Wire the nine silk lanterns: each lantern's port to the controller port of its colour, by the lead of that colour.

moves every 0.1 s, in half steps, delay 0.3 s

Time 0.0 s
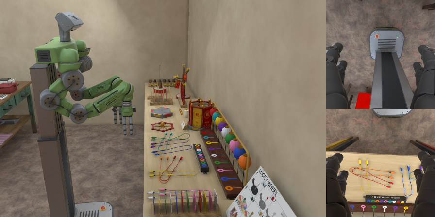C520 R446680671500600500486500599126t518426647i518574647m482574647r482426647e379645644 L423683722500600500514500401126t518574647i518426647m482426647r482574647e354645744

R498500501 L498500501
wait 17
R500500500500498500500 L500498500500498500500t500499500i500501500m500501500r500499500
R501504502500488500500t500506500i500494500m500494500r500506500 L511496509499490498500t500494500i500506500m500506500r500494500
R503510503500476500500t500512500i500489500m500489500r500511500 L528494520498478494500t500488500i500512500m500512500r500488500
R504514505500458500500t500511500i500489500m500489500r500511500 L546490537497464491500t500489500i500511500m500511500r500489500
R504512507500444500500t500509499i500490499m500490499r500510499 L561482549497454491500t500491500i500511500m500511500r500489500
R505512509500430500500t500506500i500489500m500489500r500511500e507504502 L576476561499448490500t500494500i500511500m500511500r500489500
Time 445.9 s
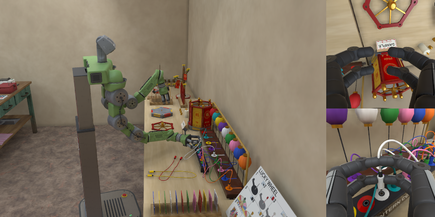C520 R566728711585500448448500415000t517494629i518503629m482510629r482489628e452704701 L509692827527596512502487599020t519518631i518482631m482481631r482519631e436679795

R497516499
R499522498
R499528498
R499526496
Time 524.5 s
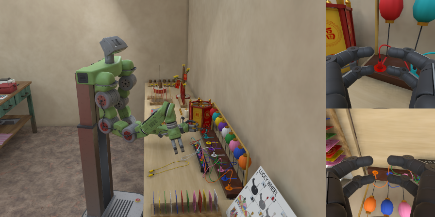C520 R523693617526596487494516599021t518481631i518518630m482519630r482481631e454681654 L566724784592500540540499408021t518518631i518481631m482482631r482518631e434712771

R556544498520572497500e545506489 L523470518429474497500e554482490
R556542502520576497500e547508488 L518472517427468497500
R548538509518576498500 L512472517428464499500
R534538520518576498500 L505474513430462499500
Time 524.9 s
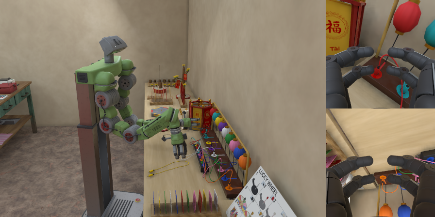C520 R529702617522597489527505596021t518481631i518518630m482519630r482481631e457683654 L569717788586514550551466421021t518518631i518481631m482482631r482518631e440710770

R519538531516578499500 L499474511432458498500
R500540542517578500500 L494476508432454500500
R480540551515578501500 L488478508433452502500
R456542562513578502500 L481478506436450503500
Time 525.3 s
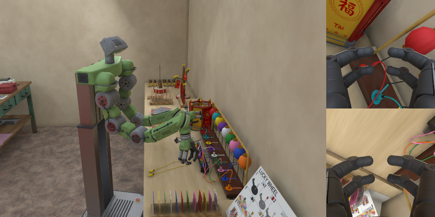C520 R539712619517598492574493567021t518481631i518518630m482519630r482481631e466685652 L572712791573540556565433464021t518518631i518481631m482482631r482518631e452706768

R434542571513576502500 L473478503438448504500
R416538575512572504500 L466480499441446506500
R404536573512570504500 L462482494441446507500
R399534569510566505500 L456484490443444511500
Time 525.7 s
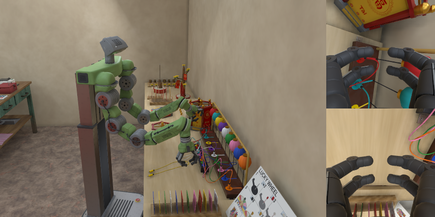C520 R536721630512599495598489514021t518481631i518518630m482519630r482481631e463692657 L570708793554566551566429523021t518518631i518481631m482482631r482518631e466699768

R393532564508562506500 L452484485443444513500
R389532559507560508500 L455488480446448514500
R392530554507560508500 L461492478450454515500
R406528545504554507500 L469500479458466512500
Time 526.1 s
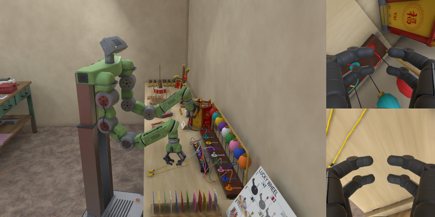C520 R516729645508600497592492462021t518481631i518518630m482519630r482481631e444700666 L562705791533588535549452573021t518518631i518481631m482482631r482518631e475691770

R423526535504546507500 L477506482467478509500
R450528521502530506500 L488506489483490506500e486468507
R475528513501516504500
R491518505 L499500498498500501500
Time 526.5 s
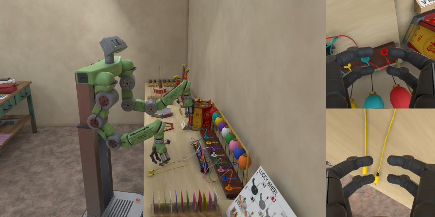C520 R494735657503600499568497427021t518481631i518518630m482519630r482481631e423703673 L553704785518598509523487597021t518518631i518481631m482482631r482518631e477683774

hold
hold
L496498501
hold
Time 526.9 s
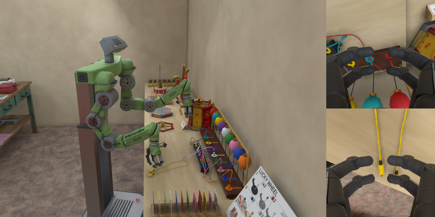C520 R487741660500600500556500417021t518481631i518518630m482519630r482481631e416706674 L552705783515599501518496598021t518518631i518481631m482482631r482518631e475679775

hold
R497500499
R499500496 L497500499
hold
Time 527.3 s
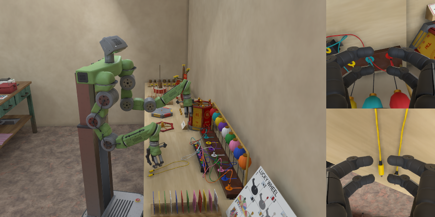C520 R487741660500600500556500417021t518481631i518518630m482519630r482481631e416705674 L552705783515599501519496598021t518518631i518481631m482482631r482518631e475679775

hold
Re491480503
Re491480503
hold
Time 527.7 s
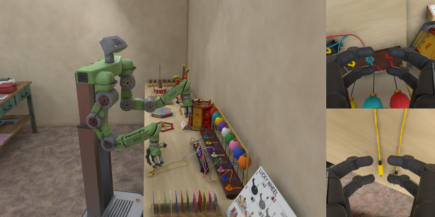C520 R487741659500600500556500417021t518481631i518518630m482519630r482481631e416706674 L552705783515599501519496598021t518518631i518481631m482482631r482518631e475679775

hold
R496516501500496500500
R495534504500492500500
R497540503
R498534501
R498526501
R498518501
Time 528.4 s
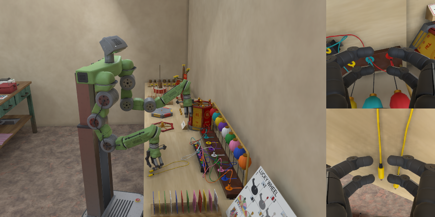C520 R486746660500600500559500419021t518481631i518518630m482519630r482481631e415708674 L552705783515599501519496598021t518518631i518481631m482482631r482518631e475679775

hold
R497502499
hold
hold
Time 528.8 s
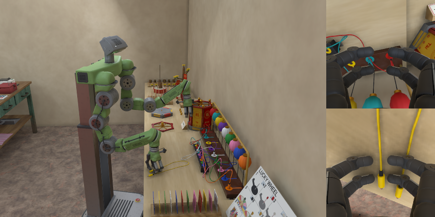C520 R486751660500600500559500419021t518481631i518518630m482519630r482481631e414711674 L552705783515599501519496598021t518518631i518481631m482482631r482518631e475679775

hold
Rt500502500i500498500m500497500r500503500
Rt500504500i500495500m500495500r500505500
Rt500504500r500505500
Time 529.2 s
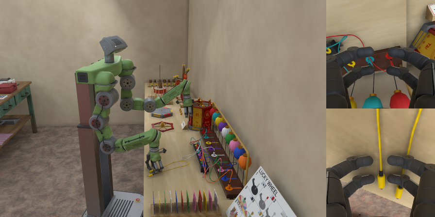C520 R486751660500600500559500419021t518481631i518518630m482519630r482482631e414711675 L552705783515599501519496598021t518518631i518481631m482482631r482518631e475679775

Rt500504500i500495500m500495500r500505500
Rt500503500i500495500m500495500r500505500
Rt500503500i500495500m500498500r500505500
Rt500503500i500495500m500501500r500499500
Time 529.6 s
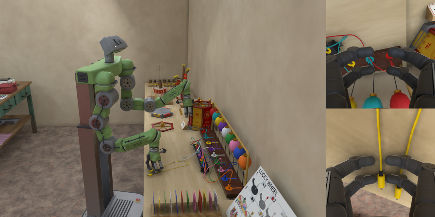C520 R486751660500600500559500419013t518485630i518514630m482515630r482486630e414711675 L552705783515599501519496598021t518518631i518481631m482482631r482518631e475679775

Rt500504500i500495500
Rt500504500i500495500
Rt500504500i500495500
Rt500504500i500495500
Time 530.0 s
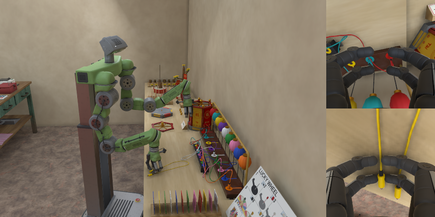C520 R486751660500600500559500419004t518489631i518508630m482514631r482487631e414711675 L552705783515599501519496598021t518518631i518481631m482482631r482518631e475679775

Rt500504500i500494500
Rt500500499i500498499m500499500r500501500
Rt500510492i500484488m500485491r500516491
Rt500519484i500473476m500473480r500527480
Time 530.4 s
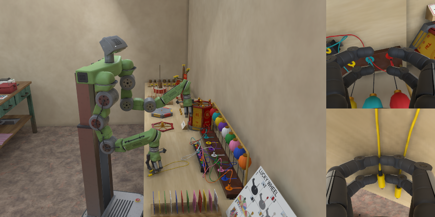C520 R486751660500600500559500419000t518492632i518506632m482514631r482486631e414711675 L552705783515599501519496598021t518518631i518481631m482482631r482518631e475679775

Rt500524479i500467466m500467472r500532471
Rr500531473
Ri500467467m500469474
hold
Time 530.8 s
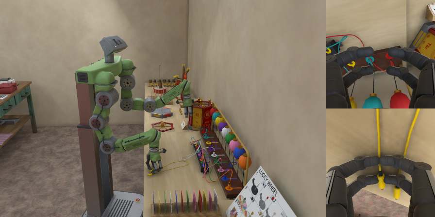C520 R486751660500600500559500419000t518492630i518505631m482511629r482489629e414711675 L552705783515599501519496598021t518518631i518481631m482482631r482518631e475679775

hold
hold
hold
hold
hold
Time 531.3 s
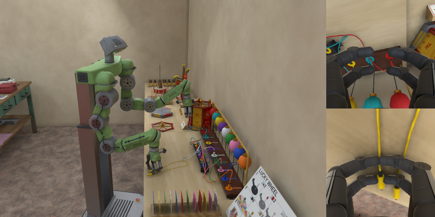C520 R486751660500600500559500419000t518493630i518505630m482511628r482489629e414711675 L552705783515599501519496598021t518518631i518481631m482482631r482518631e475679775

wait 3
R498494501
R498486501
R500474500
R498464501
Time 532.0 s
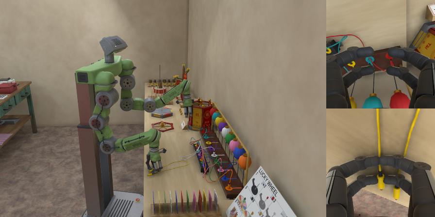C520 R486751660500600500559500419000t518493630i518505630m482511628r482489629e414711675 L552705783515599501519496598021t518518631i518481631m482482631r482518631e475679775

R498450501
R497446499
R499464498
hold
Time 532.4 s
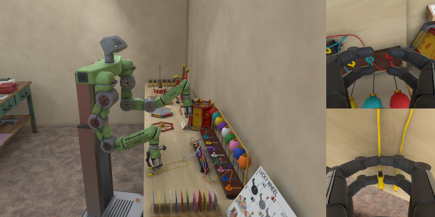C520 R486745660500600500559500419000t518493630i518505630m482511628r482489629e415709674 L552705783515599501519496598021t518518631i518481631m482482631r482518631e475679775

R498498501
R498500501
R498496501
R501476502
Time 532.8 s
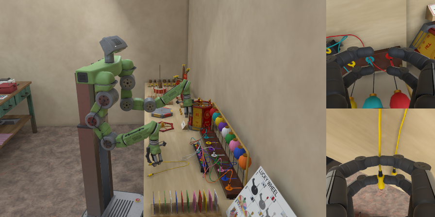C520 R486738660500600500559500419000t518493630i518505630m482511628r482489629e416704674 L552705783515599501519496598021t518518631i518481631m482482631r482518631e475679775

R501456504496496501500
R501442504487476505500
R503438501476456510500
R510442503470440512500
R519452506469430515500
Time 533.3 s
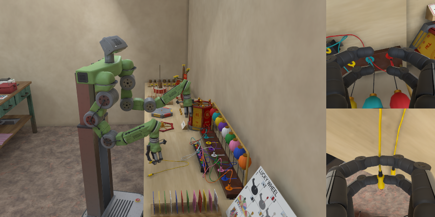C520 R487734660500600499560500420000t518493630i518505630m482511628r482489629e416699674 L552705783515599501519496598021t518518631i518481631m482482631r482518631e475679775

R527462510469424515500
R532470512471422514500
R537476515471424514500e523500507
R541478515470426517500e524508509
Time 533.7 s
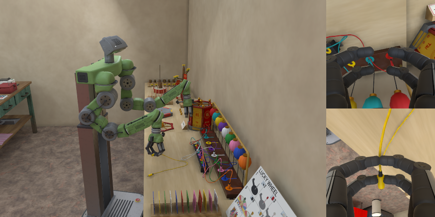C520 R489722661496597478588493452000t518493630i518505630m482511628r482489629e419686674 L552705783515599501519496598021t518518631i518481631m482482631r482518631e475679775

R545480520468426517500
R548484524466426518500
R549488526467428520500
R552488529465430522500
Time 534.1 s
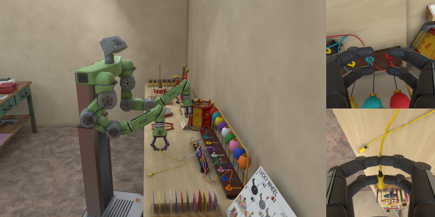C520 R497716663504590456600500508000t518493630i518505630m482511628r482489629e423684675 L552705783515599501519496598021t518518631i518481631m482482631r482518631e475679775

R553490532464432523500
R554492534459432522500
R555494536457432523500
R555496538456434526500
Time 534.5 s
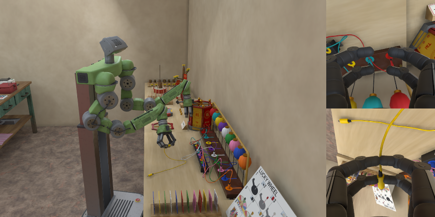C520 R507713668517580442584519551000t518493630i518505630m482511628r482489629e428685678 L552705783515599501519496598021t518518631i518481631m482482631r482518631e475679775

R556498540455438528500
R555498543452440527500
R554500545450442528500 L497498499
R554502547448444528500
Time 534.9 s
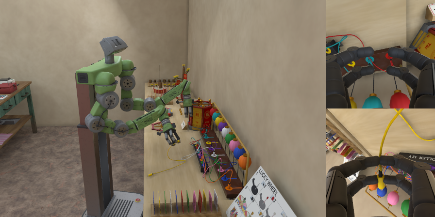C520 R522711676538562432539556573000t518493630i518505630m482511628r482489629e431686682 L552705783515599501519496598021t518518631i518481631m482482631r482518631e475679775

R552502548444446528500
R551502550442448528500
R547504551440452527500
R545504552437454526500
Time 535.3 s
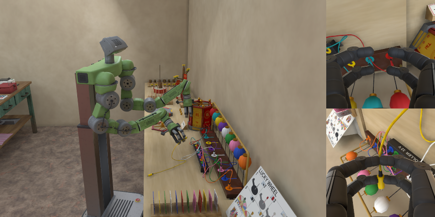C520 R534711686556546431496584553000t518493630i518505630m482511628r482489629e435687687 L552705783515599501519496598021t518518631i518481631m482482631r482518631e475679775

R545506550435456526500
R543508551433460527500
R538510550431464526500
R536510549428468525500
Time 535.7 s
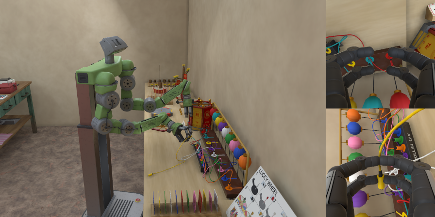C520 R544711697570531436468594511000t518493630i518504630m482511628r482489629e439687691 L552705783515599501519496598021t518518631i518481631m482482631r482518631e475679775

R533512548427472523500
R531514548427472523500e525492523
R528516550425472522500
R523518549428472518500
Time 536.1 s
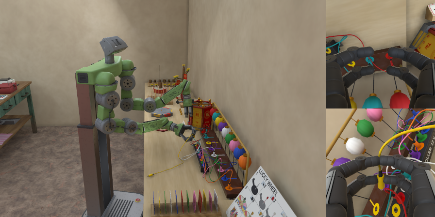C520 R555712711584513447455573448000t518493630i518504630m482511628r482489629e444687696 L552705783515599501519496598021t518518631i518481631m482482631r482518631e475679775

R519524542438474515500
R515524533453478510500
R511530520474486505500
R507530508492494501500
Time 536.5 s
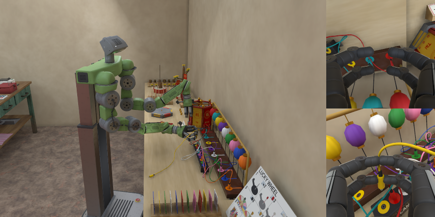C520 R561716723592501461462526411000t518493630i518504630m482511628r482489629e448686701 L552705783515599501519496598021t518518631i518481631m482482631r482518631e474679775

R502520499
Re499520498
Re496516495
hold
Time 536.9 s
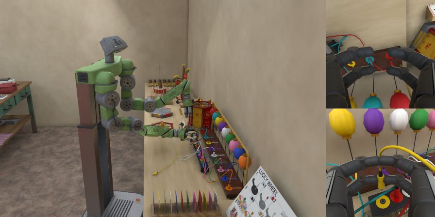C520 R564722729596497471472503404000t518493630i518504630m482511628r482489629e451688703 L552705783515599501519496598021t518518631i518481631m482482631r482518631e474679775

hold
hold
hold
R499514498
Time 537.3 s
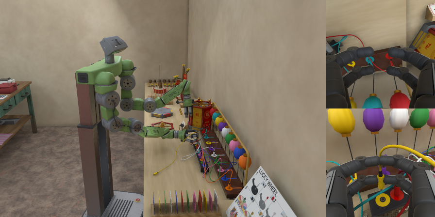C520 R564723729596497472472503404000t518493630i518504630m482511628r482489629e451690702 L552705783515599501519496598021t518518631i518481631m482482631r482518631e474679775

R499528498
R497530497
R497522499
R497518499
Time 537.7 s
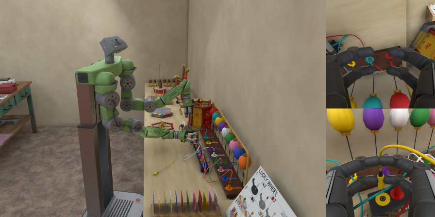C520 R565725728596497472472503404000t518493630i518504630m482511628r482489629e451690703 L552705783515599501519496598021t518518631i518481631m482482631r482518631e474679775

R497516499
R497516499
R499516498
R499522496
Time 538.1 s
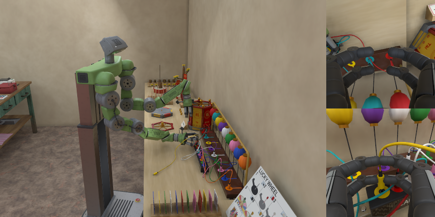C520 R564730728596497471471503404000t518493630i518504630m482511628r482489629e453692704 L552705783515599501519496598021t518518631i518481631m482482631r482518631e474679775

R497528497
R497528497
R497526497501500502500t500523480
Rr500531474
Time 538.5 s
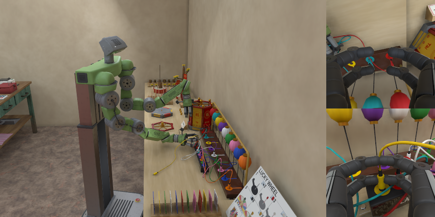C520 R565731729596496471472504404000t518493630i518504630m482511628r482490629e454692705 L551704783515599501519496598021t518518631i518481631m482482631r482518631e475679775

hold
hold
R499512496
R499508496
R499502496
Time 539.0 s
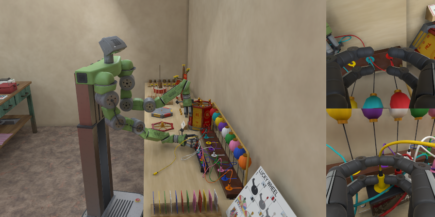C520 R564732729596497471471504404000t518494630i518504630m482511628r482490628e455692706 L551704783515599501519496598021t518518631i518481631m482482631r482518631e475679775

R499498496
R499498498
hold
R497500499
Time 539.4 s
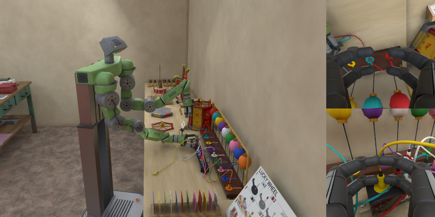C520 R564732729596498471472504404000t518494630i518504630m482511628r482490628e454692705 L552705783515599501519496598021t518518631i518481631m482482631r482518631e475679775

R499504498
hold
hold
hold
R499500498
